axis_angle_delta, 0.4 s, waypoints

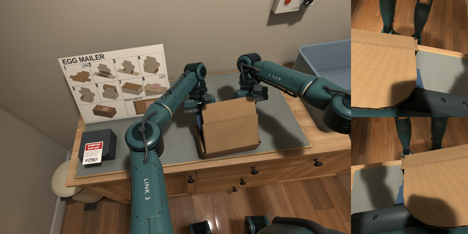R 488 -93 116, -63 -4 -77, -11 99 4, 2. L 477 93 117, -62 -4 -78, 1 100 -6, 2. Base. Camera 163 174 718, 53 2 -85, -10 -99 -8

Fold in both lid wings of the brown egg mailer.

right position: 0.2 0.1 -0.3; rotation: 0.17 -0.84 -0.52 1.3; gripper: 0.3
left position: 0.0 -0.1 -0.3; rotation: 0.41 -0.91 -0.10 1.0; gripper: 5.3
base: 0.0 0.0 0.0
